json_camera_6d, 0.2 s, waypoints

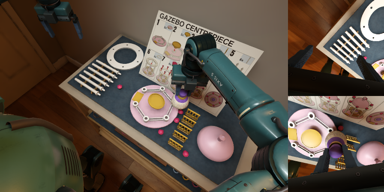R 145 -14 584, 0 53 85, 100 7 -5, 31. L -317 -250 646, 0 53 85, 100 7 -5, 110. Base. Camera 647, 0 -53 -85
{"right": {"position": [0.145, -0.014, 0.584], "rotation": [0.087, -0.845, 0.528, 0.996, 0.072, -0.048], "gripper": 0.031}, "left": {"position": [-0.317, -0.250, 0.646], "rotation": [0.084, -0.846, 0.526, 0.996, 0.069, -0.048], "gripper": 0.110}, "base": [0.000, 0.000, 0.000]}

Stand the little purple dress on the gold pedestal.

{"right": {"position": [0.092, -0.022, 0.594], "rotation": [0.086, -0.845, 0.527, 0.996, 0.073, -0.045], "gripper": 0.027}, "left": {"position": [-0.317, -0.250, 0.646], "rotation": [0.084, -0.846, 0.526, 0.996, 0.069, -0.048], "gripper": 0.110}, "base": [0.000, 0.000, 0.000]}
